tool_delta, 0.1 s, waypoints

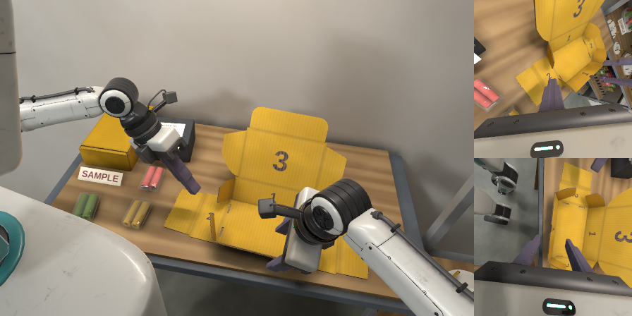R 106 603 351, -18 94 30, 28 -24 93, 66. L -78 602 502, 51 85 -13, 68 -49 -55, 0. Base. Camera 1517, 3 71 71, 100 -4 0

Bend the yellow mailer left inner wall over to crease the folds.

R500501501 L492478484503497471500 B500500500
